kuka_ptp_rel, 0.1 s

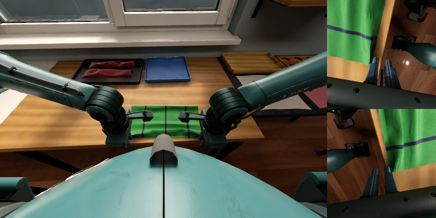R joints 111 38 -125 139 -99 64 9, 285 -140 23, 5 -1 -100, 100 0 5, 14. L joints 102 39 -116 138 81 -71 10, 285 125 24, 4 0 -100, -100 -1 -4, 14. Torso joints 312. Base. Head 0 52. Camera 105 0 434, 62 0 -78, 0 -100 0

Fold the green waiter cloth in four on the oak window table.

R: PTP_REL {A1 1.01, A2 0.56, A3 1.08, A4 -0.58, A5 3.18, A6 0.69, A7 -2.12}
L: PTP_REL {A1 0.96, A2 0.38, A3 1.17, A4 -0.39, A5 2.66, A6 -0.63, A7 -1.37}
